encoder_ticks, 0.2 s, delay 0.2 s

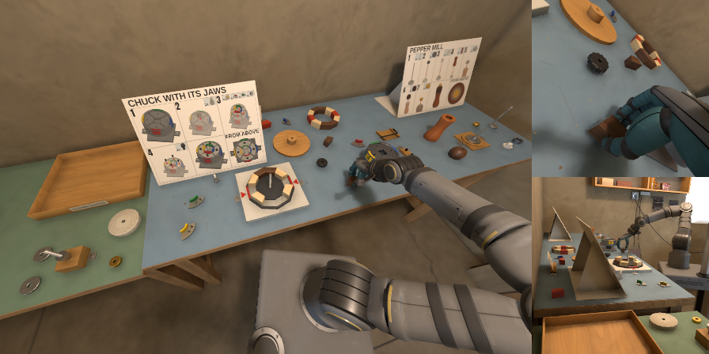R joints -69 -46 -83 129 -57 32 10, 422 -118 890, 0 0 -100, 99 12 0, 20, tips 13 22 105, 18 55 105, 4 55 105. Torso joints 467. Base. Camera 12 164 1430, 59 5 -81, 8 -100 0
1267,1520,1105,3518,1401,2412,2164,20,13,22,105,18,55,105,4,55,105,467,0,0,2048

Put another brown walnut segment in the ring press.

1390,1532,1452,3581,1499,2551,2304,4,15,49,94,17,37,99,4,46,101,467,0,0,2048
